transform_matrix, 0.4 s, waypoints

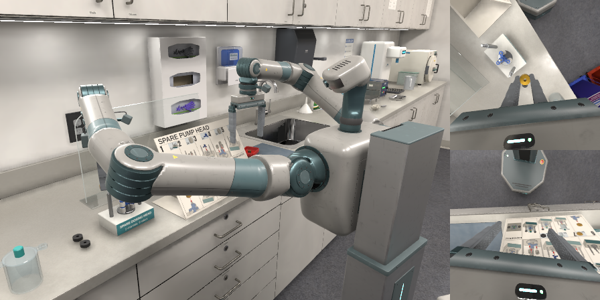R 435 79 235, 0 0 -100, 0 100 0, 128. L 453 628 185, -1 0 -100, -95 30 1, 26. Base. Camera -479 891 615, 75 -57 -34, -61 -79 0
right matrix: -1.000 0.000 -0.002 0.435 0.000 1.000 -0.002 0.079 0.002 -0.002 -1.000 0.235; gripper: 0.128
left matrix: -0.305 -0.952 -0.008 0.453 -0.952 0.305 0.005 0.628 -0.002 0.009 -1.000 0.185; gripper: 0.026
base: 0.000 0.000 0.000

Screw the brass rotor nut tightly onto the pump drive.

right matrix: -1.000 0.000 -0.002 0.435 0.000 1.000 -0.003 0.080 0.002 -0.003 -1.000 0.235
left matrix: 0.530 -0.848 -0.005 0.495 -0.848 -0.530 0.003 0.568 -0.006 0.003 -1.000 0.222; gripper: 0.020
